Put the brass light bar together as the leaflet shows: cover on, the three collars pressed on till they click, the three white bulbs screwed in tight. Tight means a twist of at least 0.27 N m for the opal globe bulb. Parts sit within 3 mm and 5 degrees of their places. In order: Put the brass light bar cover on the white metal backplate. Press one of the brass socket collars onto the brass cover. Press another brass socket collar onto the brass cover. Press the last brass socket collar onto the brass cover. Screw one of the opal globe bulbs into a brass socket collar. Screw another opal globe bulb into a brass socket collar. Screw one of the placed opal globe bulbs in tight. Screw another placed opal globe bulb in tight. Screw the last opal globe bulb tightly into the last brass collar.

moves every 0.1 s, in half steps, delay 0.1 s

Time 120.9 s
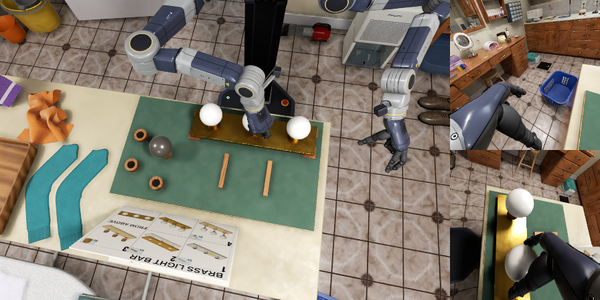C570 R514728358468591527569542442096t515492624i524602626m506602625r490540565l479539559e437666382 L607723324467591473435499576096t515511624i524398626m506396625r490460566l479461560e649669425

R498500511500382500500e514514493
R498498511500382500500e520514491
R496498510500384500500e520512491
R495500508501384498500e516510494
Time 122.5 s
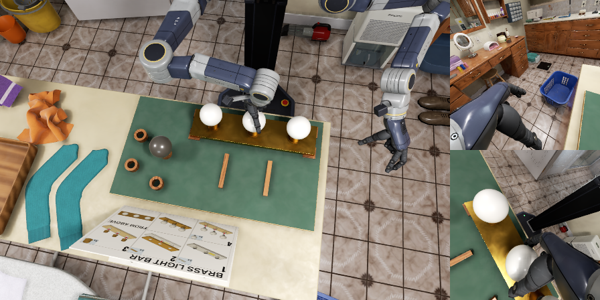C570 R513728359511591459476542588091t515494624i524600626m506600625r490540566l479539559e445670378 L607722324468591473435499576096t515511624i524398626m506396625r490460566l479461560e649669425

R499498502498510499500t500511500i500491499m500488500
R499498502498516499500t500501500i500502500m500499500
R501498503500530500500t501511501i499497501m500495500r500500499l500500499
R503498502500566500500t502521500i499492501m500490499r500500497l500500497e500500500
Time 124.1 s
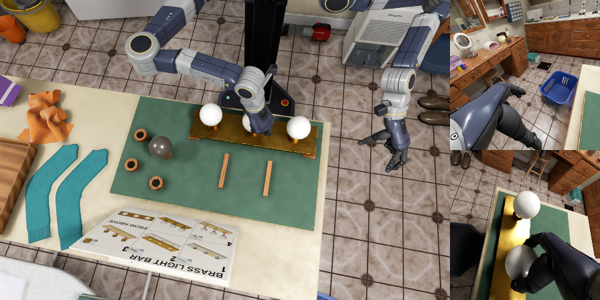C570 R514728358471591530564542436073t516504625i524593626m506593626r491541557l479541552e436666382 L607722324468591473435499576096t515511624i524398626m506396625r490460566l479461560e649669425

R491500499499616502500e503480499
R491500499500616500500t500527498r500501499e509486496
R490498501500616500500e516490494
R489498502500616500500e516490494
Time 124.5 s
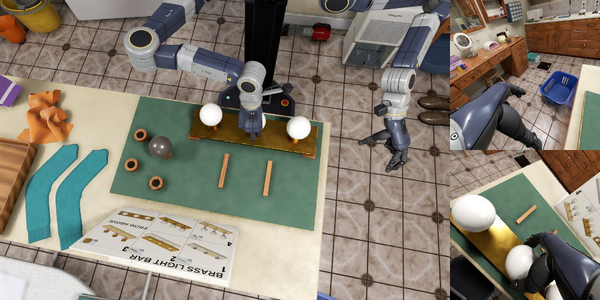C570 R514728358505591542492542410073t515504625i524592626m506593626r490542556l478542551e437662382 L607722324468591473435499576096t515511624i524398626m506396625r490460566l479461560e649669425

R490500505500612500500e516494494
R491500506502598501500
R491498506501578503500t506528498i498490501r500501500
R494498506501546503500t511528498
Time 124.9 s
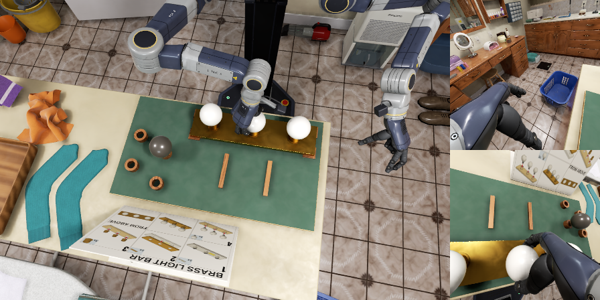C570 R513728358533591527431542441073t507505624i525592626m507593625r490542556l478542551e440661380 L607723324467591473435499576096t515511624i524398626m506396625r490460566l479461560e649669425

Rt516527498
Rt517527498i497488500
Rt518527498
R499500497501510498500
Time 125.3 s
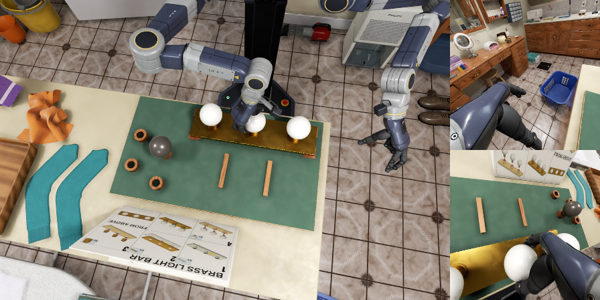C570 R513728359535591523424542450072t507505624i525592626m506592626r490543556l478542551e441661380 L607722324468591473435499576096t515511624i524398626m506396625r490460566l479461560e649669425

R498500499501542498500t519528498m498487499e507498497
R499500502500570500500
R500500500500552500500t520528498i497488501
R501502498501522498500
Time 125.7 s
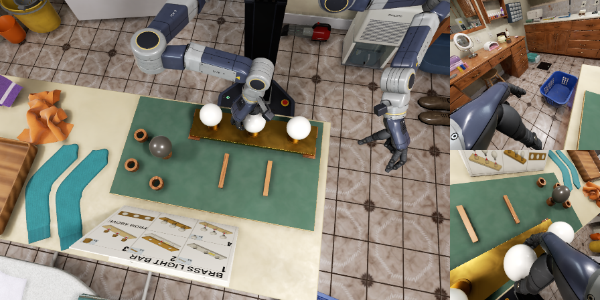C570 R513728359541591510413542476072t510505624i525592626m505591626r490543556l478542551e442661379 L607722325468591473435499576096t515511624i524398626m506396625r490460566l479461560e649669425

R499500497
hold
Rt509522499i497491500m500491499
Rt503507500i499497500m500497500
Rt500499500i500501500m500501500
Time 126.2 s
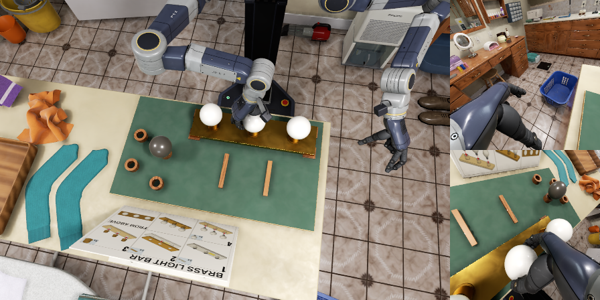C570 R513728359541591509412542479074t516503625i524592626m504592625r490543556l478542551e442662379 L607722324467591473435499576096t515511624i524398626m506396625r490460566l479461560e649669425

Rt500498500i500502500m500502500
Rt500497500i500504500m500503500
Rt500497500i500505500m500504500
Rt500488499i500507500m501511500r500498503l500499501
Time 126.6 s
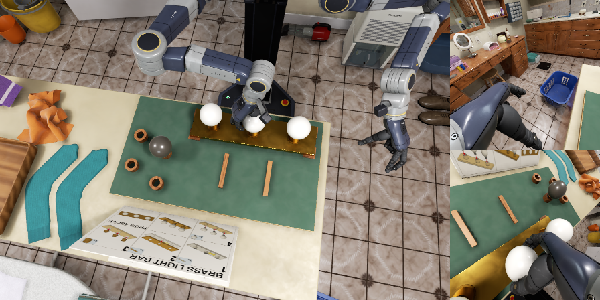C570 R513728358542591509412543480080t515500624i524595626m504594625r490543556l478542551e442662379 L607722324468591473435499576096t515511624i524398626m506396625r490460566l479461560e649669425

Rt500490499i500506500r500499503l501498505
Ri500505499m502507500r500498507l500499504
Rr500500504l500499503
R497496501r500500504l500500502
